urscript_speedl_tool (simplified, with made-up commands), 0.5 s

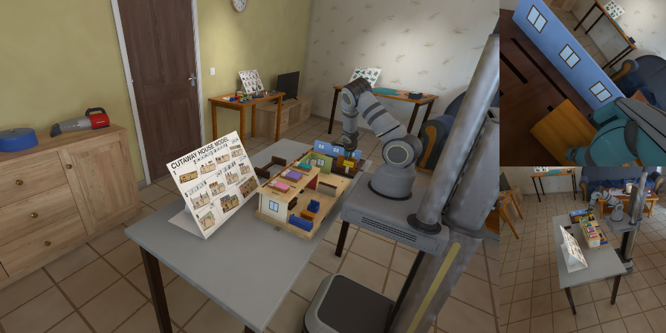R 544 597 1234, 1 100 -1, 58 0 82, 3, tips 13 32 105, 20 48 106, 5 48 105. Base. Camera 637, 1 46 89, 100 -2 0

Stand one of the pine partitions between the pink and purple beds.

speedl(in_tool([0.000, 0.000, -0.091, 0.00, 0.00, 0.00]), a=5)
rq_move(255)
set_thumb([0.000, 0.000, 0.000])
set_index([0.000, 0.000, 0.000])
set_middle([0.000, 0.000, 0.000])
set_base([0.000, 0.000, 0.000])
